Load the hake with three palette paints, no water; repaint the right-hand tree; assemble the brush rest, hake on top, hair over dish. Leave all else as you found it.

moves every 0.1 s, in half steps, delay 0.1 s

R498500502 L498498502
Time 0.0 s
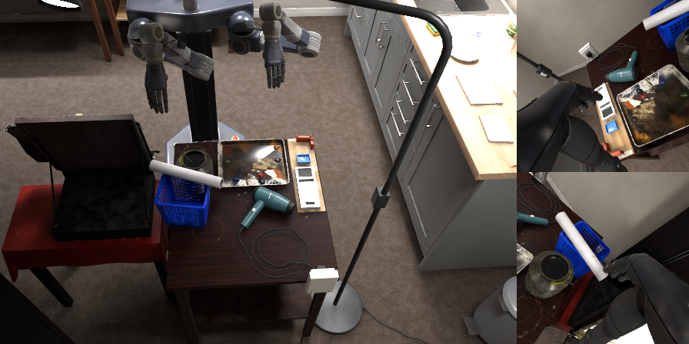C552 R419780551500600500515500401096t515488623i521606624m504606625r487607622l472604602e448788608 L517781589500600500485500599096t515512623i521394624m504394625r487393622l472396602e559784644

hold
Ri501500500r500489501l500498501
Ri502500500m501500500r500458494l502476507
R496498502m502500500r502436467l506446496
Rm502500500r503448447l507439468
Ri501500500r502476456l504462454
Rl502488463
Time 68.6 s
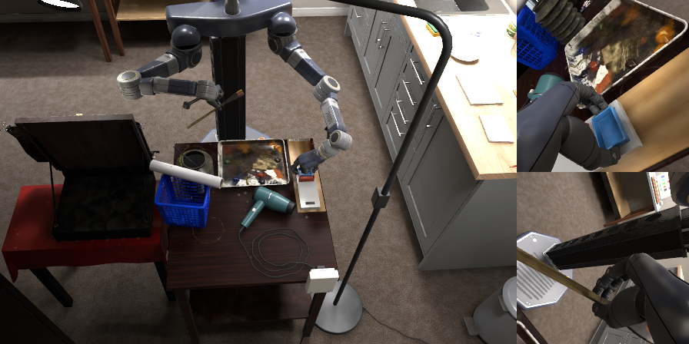C552 R464831594540591509465506593007t514536624i524557625m507560625r490543557l479540553e382787577 L558864535500600499600500506059t515489624i524415625m506415625r490457556l478458551e580815609

L502492504t500507500i500498500r500502507l501502506
L500474506t500501500i500501500m500495501r500501504l501501502e508484502
L502450518t500499500i500502500m500501500l501502503
L507440530500498498500t501498500m500503500r500500502l501501503
L504460524r500500502
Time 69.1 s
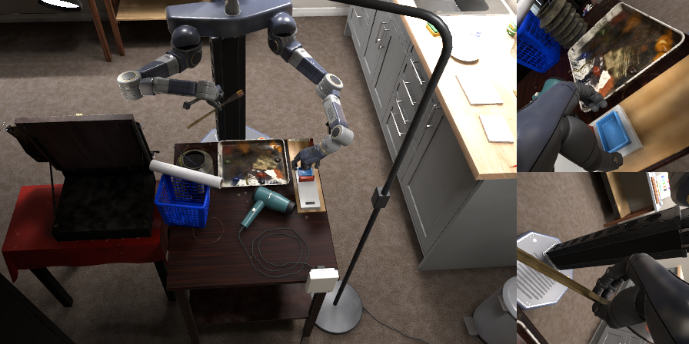C552 R464831594540591509465506593007t514536624i524557625m507560625r490543557l479540553e382787577 L559855539500600500600500507070t515495624i524412625m506410625r490460563l479461557e584812612

L502486510m500502500r500500502
Lt500499500r500500502l500500501
Lr500500502
hold
L498498502
hold
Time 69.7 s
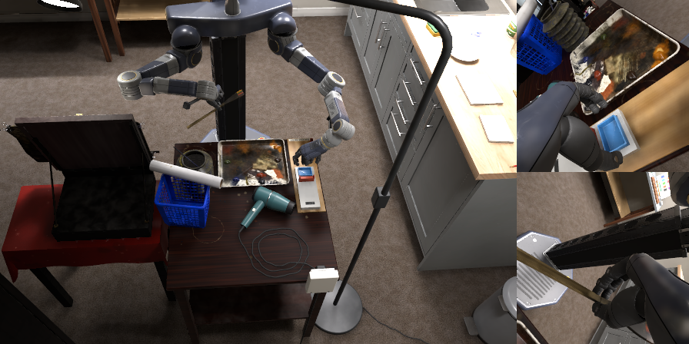C552 R464831594540591509465506593007t514536624i524557625m507560625r490543557l479540553e382787577 L560854539500600500600500507068t515494624i524412625m506412625r490460566l479461559e585812613

hold
L498498502
hold
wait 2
L502498514t500491500i500508500m500508500
L507498530t500488500i500512500m500512500
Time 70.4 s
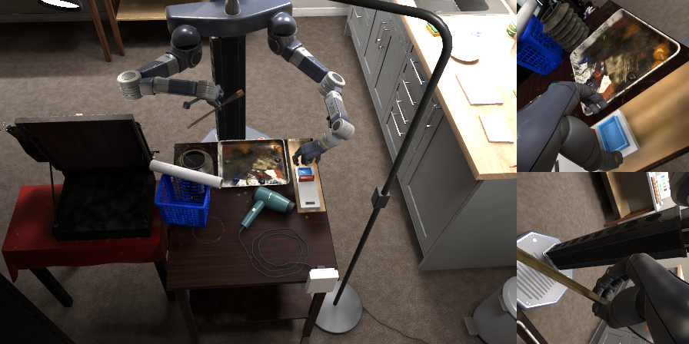C552 R464831594540591509465506593007t514536624i524557625m507560625r490543557l479540553e382787577 L559853540500600500600500507067t515494624i524412625m506412625r490460566l479461559e585812613

L513496556500498502500t500488500i500512500m500512500
L519492576500496502500t500490500i500512500m500512500e539524569
L522492588500494500500t500491500i500512500m500512500e540524579
L522492592500494500500t500491500i500506500m500507500e532528579
L522492588502496502500t500496500i500506500m500505500e524526578
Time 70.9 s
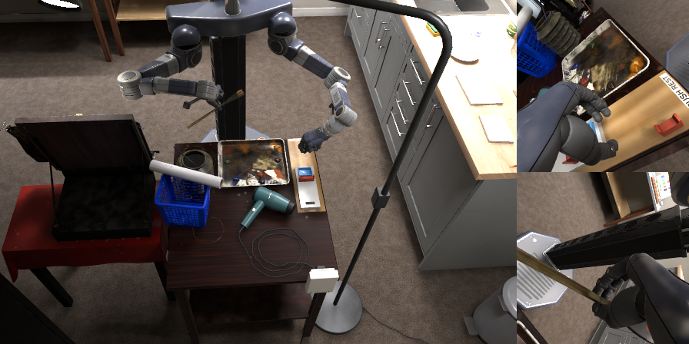C552 R464831594540591509465506593007t514536624i524557625m507560625r490543557l479540553e382787577 L564852558500600499599500510031t515477624i524431626m506432625r490460566l479461559e594818628

L520492580502496502500t500497500i500503500e517520570
L513494560
L507496538t500491498i499505499m500505499r500500498l500499499
L502498518t500497499i500502499m500501499r500500499l500499500
Lt500499500i500499500m501500500r500500501l500500501
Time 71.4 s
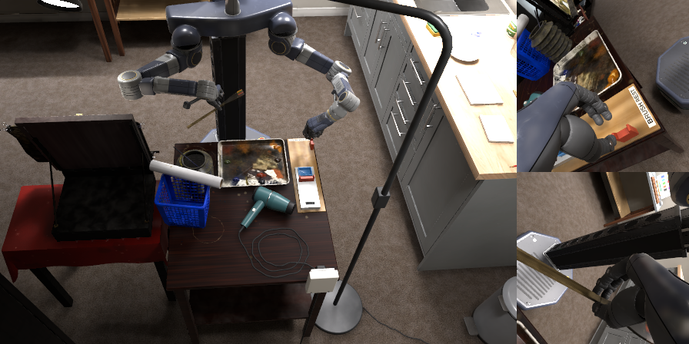C552 R464831594540591509465506593007t514536624i524557625m507560625r490543557l479540553e382787577 L568851574499600500599501513016t515469623i523438625m506437625r490460565l478461559e598824646

Lm500498501r500500501
hold
L500498502
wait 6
L500500502
hold
hold
hold
L498514502
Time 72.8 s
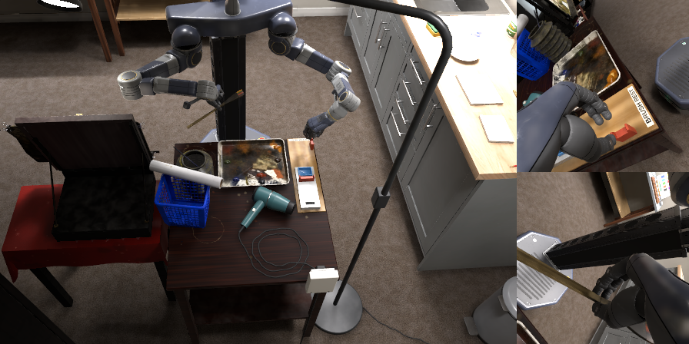C552 R464831594540591509465506593007t514536624i524557625m507560625r490543557l479540553e382787577 L569851574499600500599501513021t515471624i524435625m506435626r490460566l478461560e598824646

L496532502500500498500
L496540504
L498542504
L498538502
L498530502498500500500e496508504
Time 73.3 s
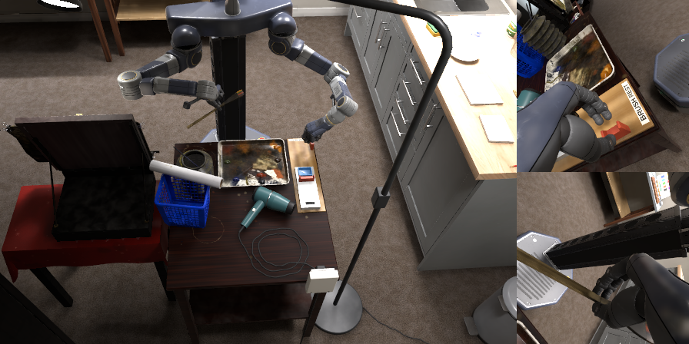C552 R464831594540591509465506593007t514536624i524557625m507560625r490543557l479540553e382787577 L568859575500600500599500513021t515471624i524435625m506435626r490460566l478461560e596828647

L500516502
hold
hold
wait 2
Lt500495500i500505500m500506500
hold
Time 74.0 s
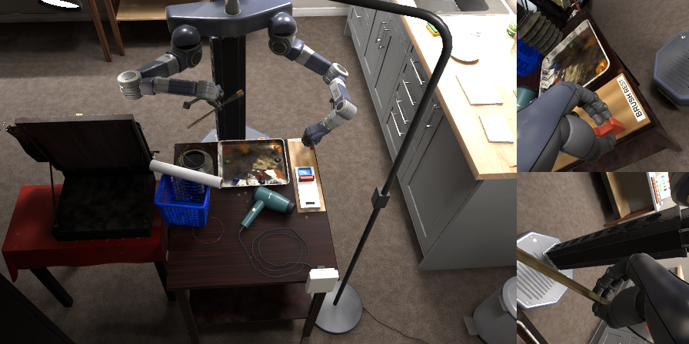C552 R464831594540591509465506593007t514536624i524557625m507560625r490543557l479540553e382787577 L568863575500600500599500513021t515471624i524435625m506435626r490460566l478461560e596829648

Li500505500m500506500
Lt500496500i500505500m500506500
Lt500496500i500505500m500506500
Lt500501500i500506500m500501499
L500500500t500492497i499503498m500504497r500500499l501500499
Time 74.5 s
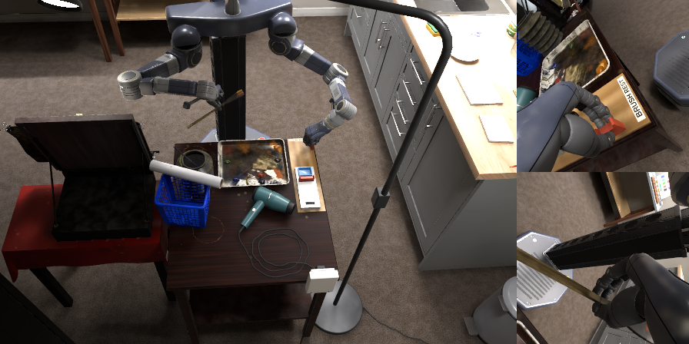C552 R464831594540591509465506593007t514536624i524557625m507560625r490543557l479540553e382787577 L568863575500600500599500513009t515467625i524442626m506443627r490460566l478461560e596829648

Lt501483494i498506497m500507496r500500497l501500497
Lt503476491i498508496m499510495
Lt503479492r500500497l501500497
L498490502i498510496r500500497l501499497
L498474502
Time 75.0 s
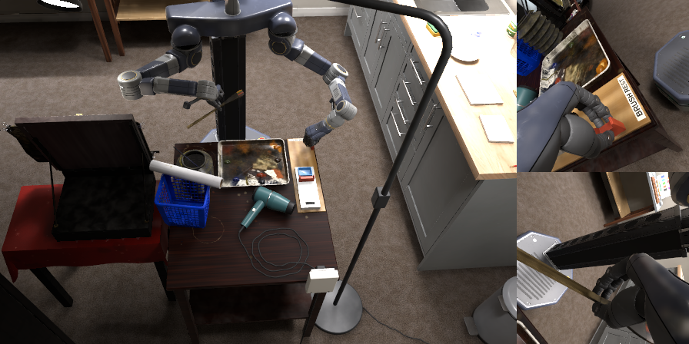C552 R464831594540591509465506593007t514536624i524557625m507560625r490543557l479540553e382787577 L568863575500600500599500513007t515465624i524443625m505443625r490460563l479461556e596829648

L498450500500498500500r500500497l500500498
L498426494500496500500r500500497l500500498
L496434476500486500500
L493466452500472500500e503478472
L495492438500466500500r500499498l500499498e497488472
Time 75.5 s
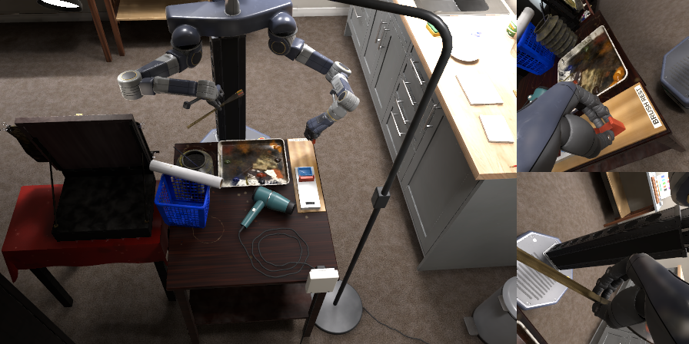C552 R464831594540591509465506593007t514536624i524557625m507560625r490543557l479540553e382787577 L567849569500600500597500524007t515465624i523443625m505443625r490460559l479460553e598823643

L495500436498464500500e493494472
L493500436498462500500e493496474
L493498436498462500500t502480492r499499499l500499499e493494472
L495498436498462500500
L495500436498464500500
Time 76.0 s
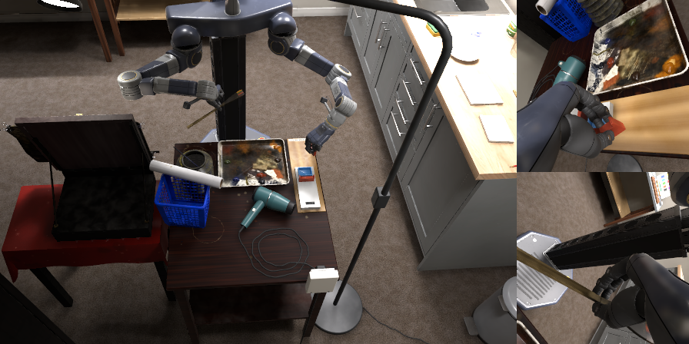C552 R464831594540591509465506593007t514536624i524557625m507560625r490543557l479540553e382787577 L566849550500600499582501557007t515464624i523443625m505443625r490459556l478459551e596821635

L495500436498464500500t502481493r500498499
L493498436498462500500
L493498436496462500500
L493498436496462500500e487486466
L493498436498464500500e485480462
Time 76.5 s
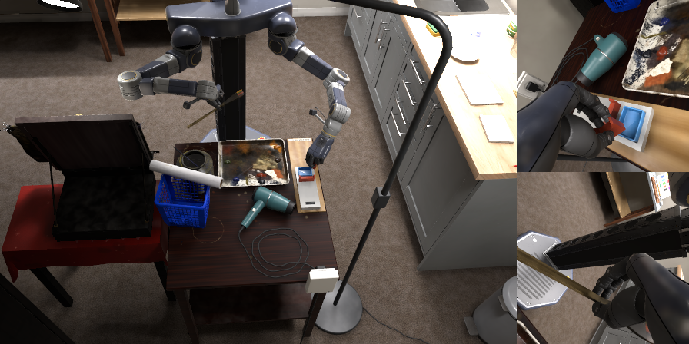C552 R464831594540591509465506593007t514536624i524557625m507560625r490543557l479540553e382787577 L564849533499600498560502580007t515465624i523443625m505443625r490457556l478459551e593819628

L495500436498464500500e481484460
L495500436498462500500e477486458
L493498436498462500500e475482456
L493498438498464500500e471478455
L493500438498464498500
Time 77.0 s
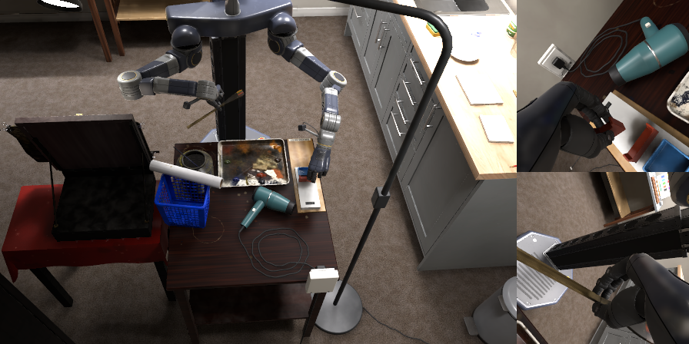C552 R464831594540591509465506593007t514536624i524557625m507560625r490543557l479540553e382787577 L563849515499600497528503596007t515465624i523443625m505443625r490457556l478459551e588814617

L495498436498462498500
L495500438498464500500
L495502448498470500500
L495508464498478500500
L498516480498486500500
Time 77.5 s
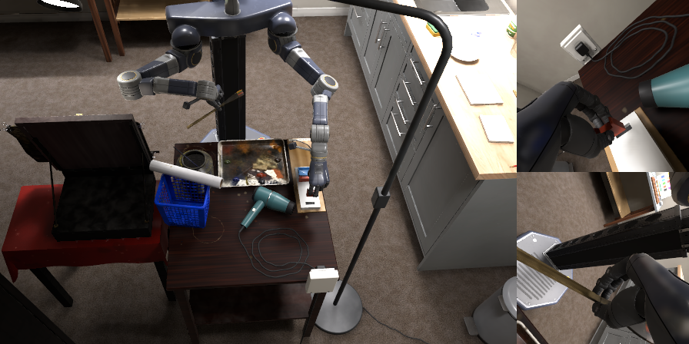C552 R464831594540591509465506593007t514536624i524557625m507560625r490543557l479540553e382787577 L561850498500600497497503600007t515465624i523443625m505443625r490457556l478459551e576808604

L500528494
L500532502t501480493
L500530504500500498500
L500520502
L500508502
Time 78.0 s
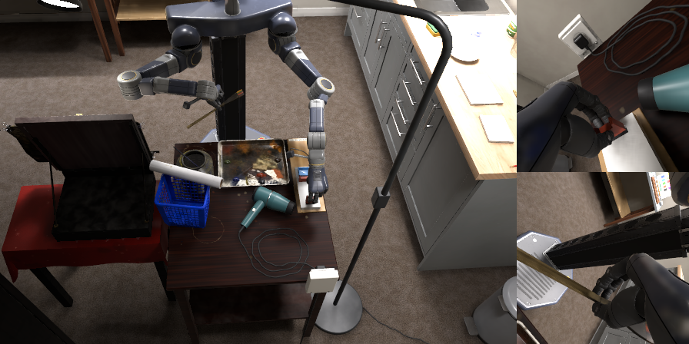C552 R464831594540591509465506593007t514536624i524557625m507560625r490543557l479540553e382787577 L561858496501600496492504600007t515465624i523443625m505443625r490457556l478459551e573811602

hold
hold
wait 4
L500498504500502500500
L502498504500506500500
hold
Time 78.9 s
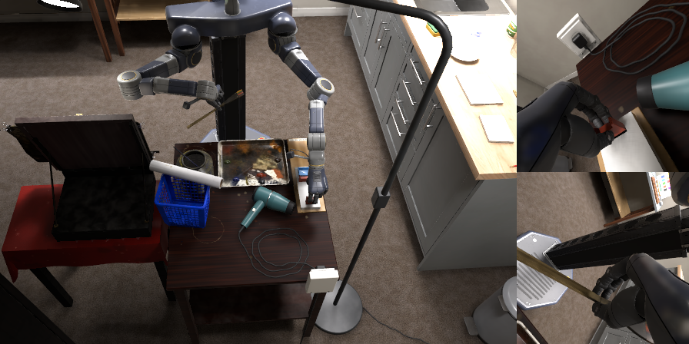C552 R464831594540591509465506593007t514536624i524557625m507560625r490543557l479540553e382787577 L561858496501600496494504600007t515465624i523443625m505443625r490457556l478459551e572811602

L502502502500502500500
L500506502
L498506502
L500506504
L500508504
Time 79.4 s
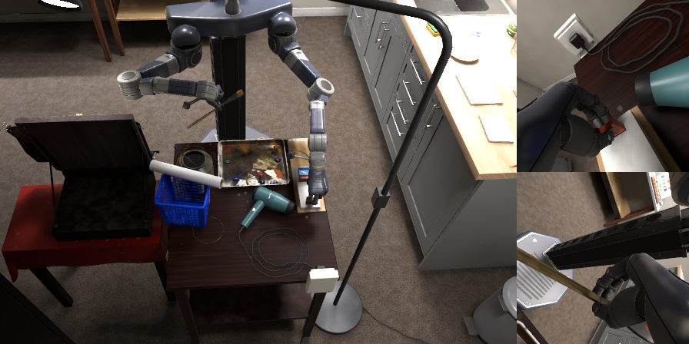C552 R464831594540591509465506593007t514536624i524557625m507560625r490543557l479540553e382787577 L562859496501600497495503600007t515465624i523443625m505443625r490457556l478459551e572812602

L500508502
L500508502
L500506502
hold
hold
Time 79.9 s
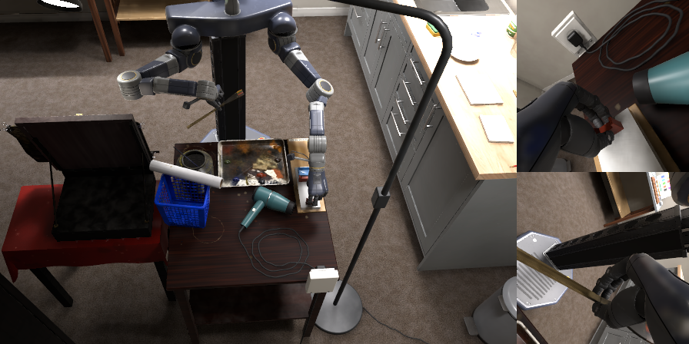C552 R464831594540591509465506593007t514536624i524557625m507560625r490543557l479540553e382787577 L562862496501600496495504600007t515465624i523443625m505443625r490457556l478459551e572813602

L500502504t501485494i499508497m500507497
Lt500495498i500503499m500502499
Lt500501500i500499500m500499500
Lt500502500i500498500m500498500
Lt500503500i499497500m500497500
Lt500504500i500496500m500496500
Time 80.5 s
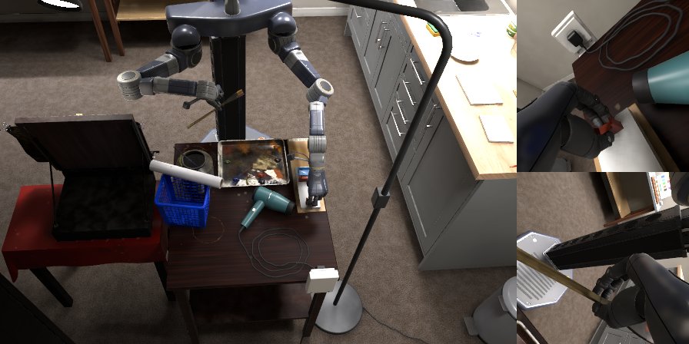C552 R464831594540591509465506593007t514536624i524557625m507560625r490543557l479540553e382787577 L562862496501600497495504600011t514467624i524441625m505441625r490457556l478459551e572813602

L500498502t500505500i500495500m500495500r500502504l500500503
L500494502t501503500r500501504l500501503
L500484502m501497500r500502507l501502506e502486496
L500468504l500501503
L498442508500498500500r500500504
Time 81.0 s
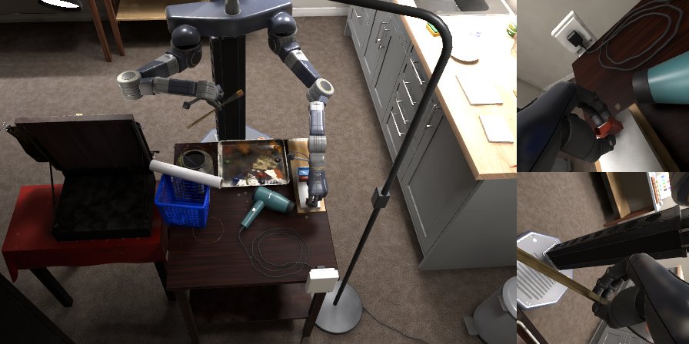C552 R464831594540591509465506593007t514536624i524557625m507560625r490543557l479540553e382787577 L562861496501600497495503600021t515471624i523436625m506436625r490459560l478460554e572812602

L496418512500494500500r500500502l500500502
L494406518500490500500r500500502
L494404522500486502500e518454506
L494404524500486500500r500500502l501500502
L495404526500486500500
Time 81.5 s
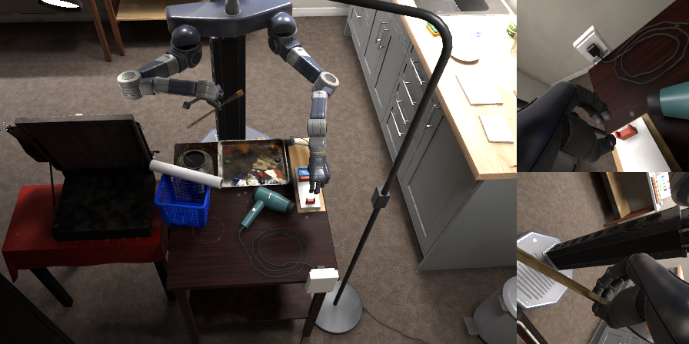C552 R464831594540591509465506593007t514536624i524557625m507560625r490543557l479540553e382787577 L561840500501600496488504599021t515471624i523435625m506435625r490459565l478460558e577803603

L493408526500486500500
L494416524500488500500
L496438518502492500500l500501500
L498460512502494500500
L498480506e496486498
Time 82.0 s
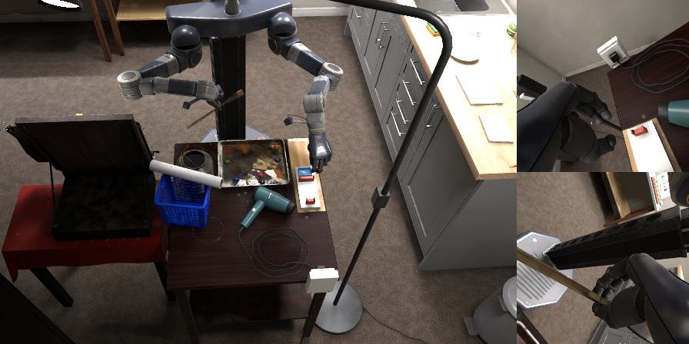C552 R464831594540591509465506593007t514536624i524557625m507560625r490543557l479540553e382787577 L560817506501600496476504597021t515471624i523435625m506435625r490459566l479461559e579792603

Le498488498
hold
L500500502
hold
hold
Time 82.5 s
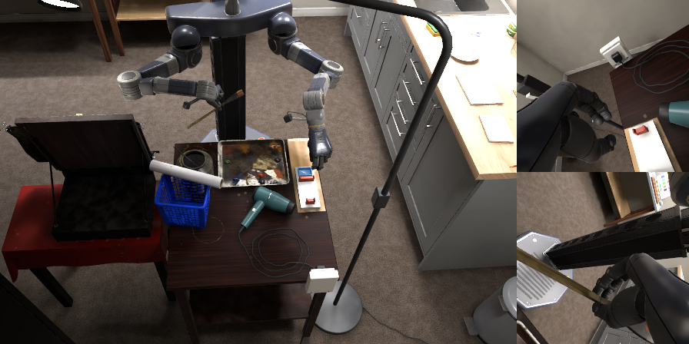C552 R464831594540591509465506593007t514536624i524557625m507560625r490543557l479540553e382787577 L559814506502600497475503597021t515471624i523435625m506435625r490459566l479461559e579789603

B500502503
B502508511
B503517523
B505527535
B506535546
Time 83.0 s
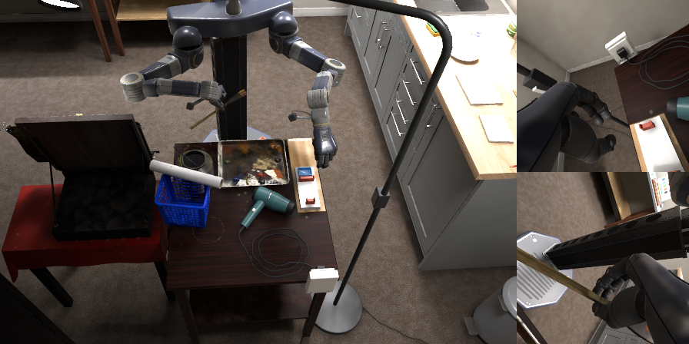C552 R469831594540591510462506592007t514536624i524557625m507560625r490543557l479540553e389787574 L567814509502600497472503596021t515471624i523435625m506435625r490459566l479461559e584789607

B506541556
B506547563
B507551568
B508554572
B507555575
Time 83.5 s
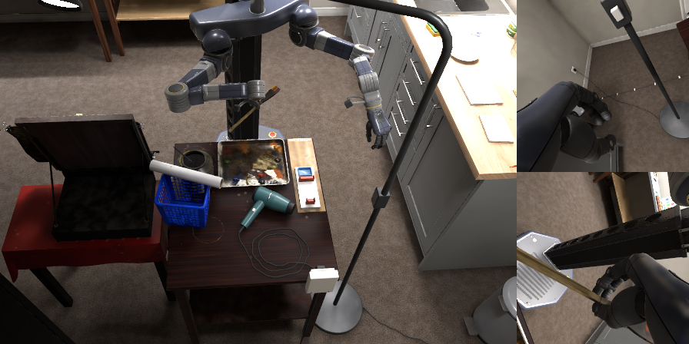C552 R510831599536591519442506581007t514536624i524557625m507560625r490543557l479540553e436787562 L625814537502600498451503587021t515471624i523435625m506435625r490459566l479461559e619789637

B507555575
B507553572
B507550567
B506546561
B506540554
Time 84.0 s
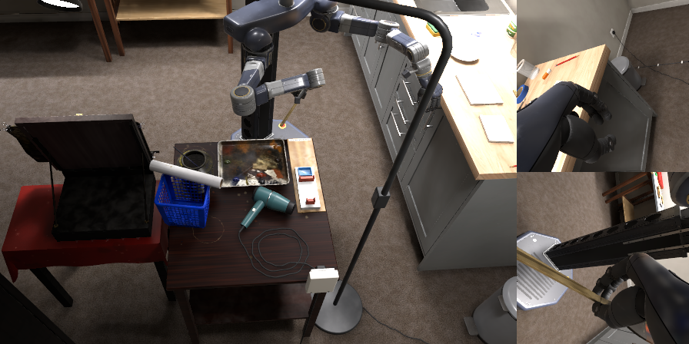C552 R558831617529591528422506562007t514536624i524557625m507560625r490543557l479540553e496787560 L686814590503600498429503570021t515471624i523435625m506435625r490459566l479461559e652789684

B505532544
B504524533
B503516522
B502507510
hold
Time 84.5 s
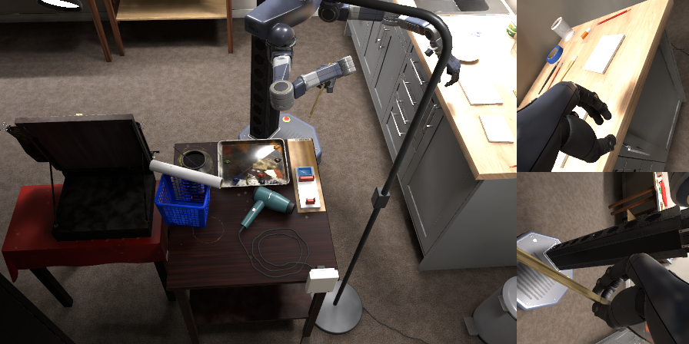C552 R582831633525591532413506549007t514536624i524557625m507560625r490543557l479540553e530787567 L712814627503600498419503558021t515471624i523435625m506435625r490459566l479461559e664789714

hold
hold
hold
hold
hold
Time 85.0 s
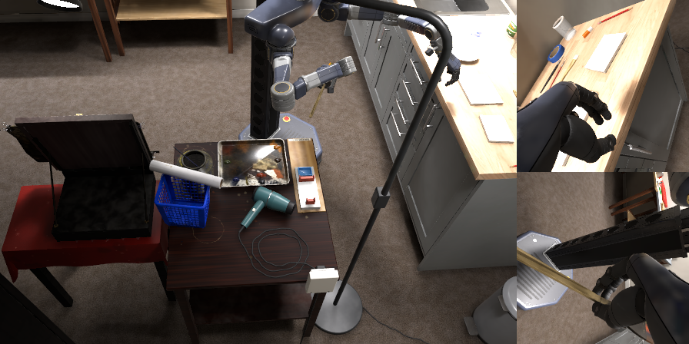C552 R581831632525591533413506549007t514536624i524557625m507560625r490543557l479540553e530787567 L711814626503600499419503558021t515471624i523435625m506435625r490459566l479461559e664789713

hold
hold
R496502484498498500500
R493504464496496500500
R489508438494492498500e470482503
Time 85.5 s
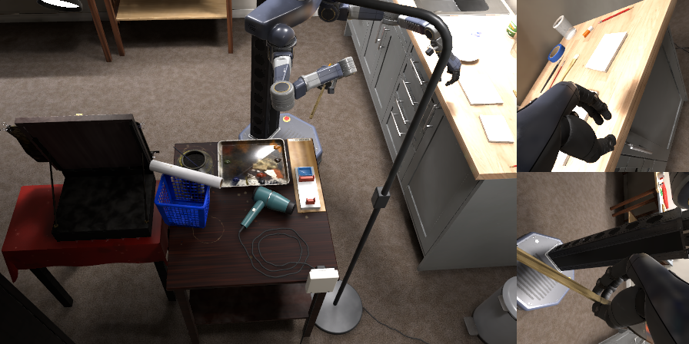C552 R581831630524592532412507548007t514536624i524557625m507560625r490543557l479540553e529787567 L712814627503600499419503558021t515471624i523435625m506435625r490459566l479461559e664789713

R484514412492490498500e456452507
R480516400490488500500e458450509
R480514398490488500500e466476507
R482514396490488498500e474496505
R482516396488488498500
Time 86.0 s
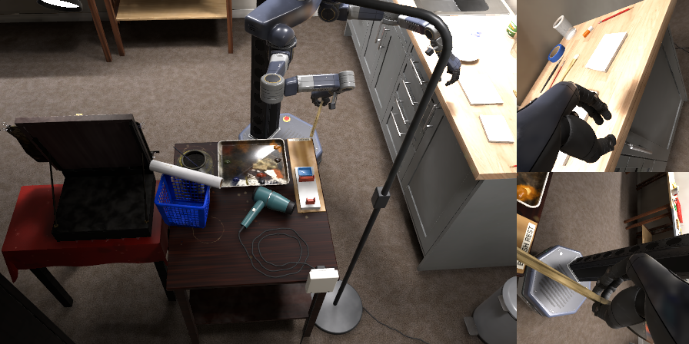C552 R577835604522593528408511538007t514536624i524557625m507560625r490543557l479540553e519780569 L712814627503600499419503558021t515471624i523435625m506435625r490459566l479461559e664789713

R482516396488488498500
R482516396488488500500e494492502
R482514398488488500500e500488502
R484514398488488498500e498492502
R484516396488488498500
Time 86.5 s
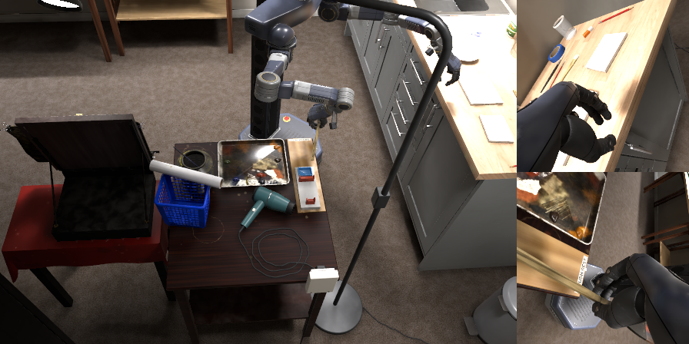C552 R572840575521595521405515526007t514536624i524557625m507560625r490543557l479540553e514778570 L712814626503600499419503558021t515471624i523435625m506435625r490459566l479461559e664789713

R482516396488486498500
R482516398488486498500
R484516398488488498500
R484514396488488498500e526496495
R484516396486488498500e530494495
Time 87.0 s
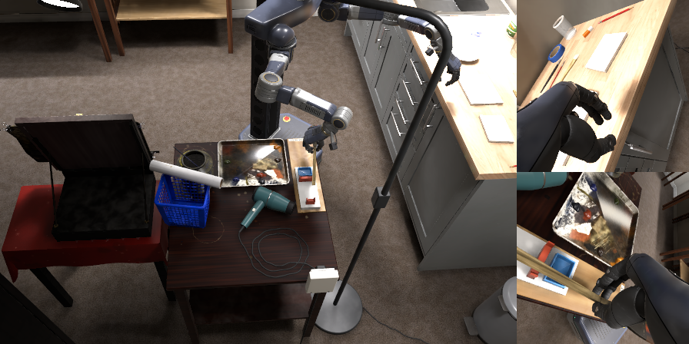C552 R566845542520597515402518512007t514536624i524557625m507560625r490543557l479540553e517778569 L712814626503600499419503558021t515471624i523435625m506435625r490459566l479461559e664789713

R486516398486488498500e536496495
R486516398488488498500e542502495
R486512398488488498500
R486512406488488498500
R491512430490490500500
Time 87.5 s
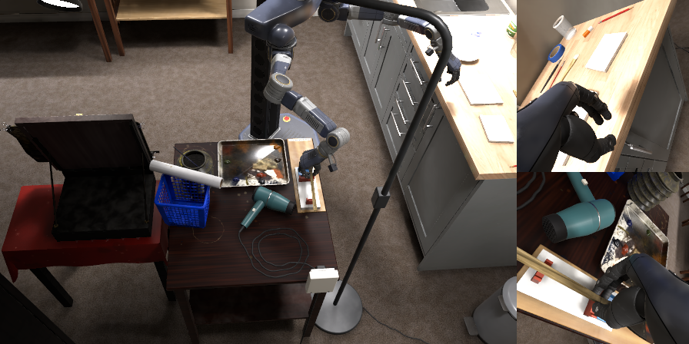C552 R561849514520598507402520499007t514536624i524557625m507560625r490543557l479540553e527780568 L712814626503600499419503558021t515471624i523435625m506435625r490459566l479461559e664789713

R495508456492494500500
R500504480
hold
hold
hold
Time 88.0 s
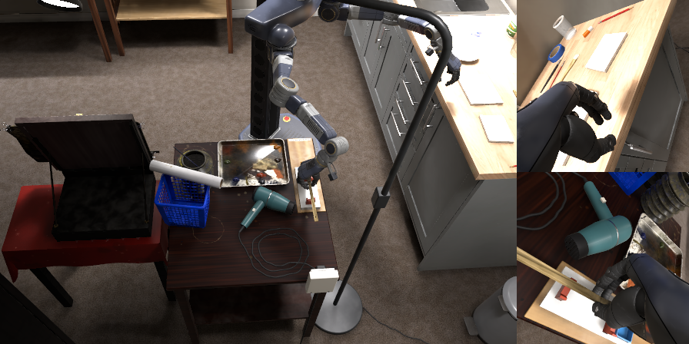C552 R560851507519598505402520496007t514536624i524557625m507560625r490543557l479540553e530782568 L712814626503600499419503558021t515471624i523435625m506435625r490459566l479461559e664789713

R500496502
hold
hold
R500498504
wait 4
R500498504
hold
R500496504
hold
R500498504
R500500504
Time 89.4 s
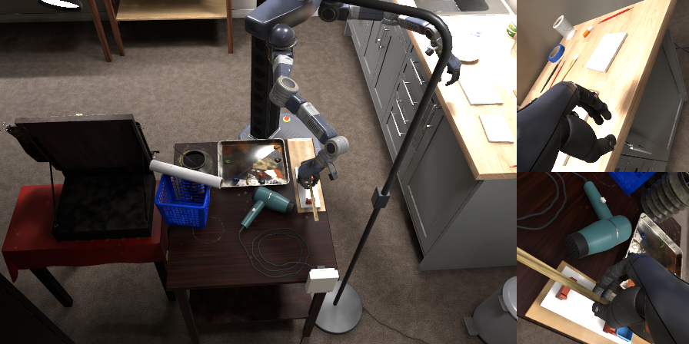C552 R561850507520598505402520496007t514536624i524557625m507560625r490543557l479540553e530782568 L712814626503600499419503558021t515471624i523435625m506435625r490459566l479461559e664789713

R500512504
R500522504500500498500
R500524502
R498522502
R498518504
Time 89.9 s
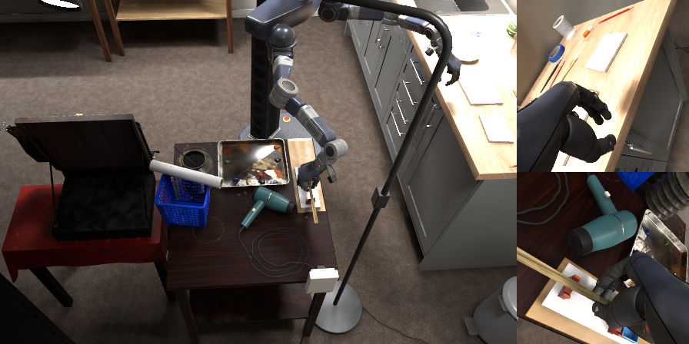C552 R561855507520598505402521496007t514536624i524557625m507560625r490543557l479540553e530784568 L712814626503600499419503558021t515471624i523435625m506435625r490459566l479461559e664789713

R498514504498502500500
R500510502
R500506502
R500502504
hold
